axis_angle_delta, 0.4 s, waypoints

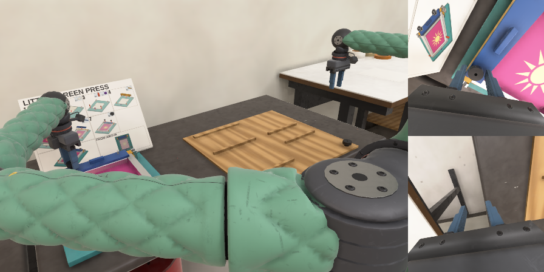R 821 -630 887, 0 0 -100, -7 100 0, 44. L 886 549 819, 0 0 -100, -90 -43 0, 43. Base. Camera -89 522 1322, 80 -40 -45, -46 -88 -5

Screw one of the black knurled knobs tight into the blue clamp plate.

right position: 0.0 0.0 0.0
left position: 0.0 0.0 0.1; rotation: 0.50 0.84 0.23 0.2; gripper: 0.3
base: 0.0 0.0 0.0
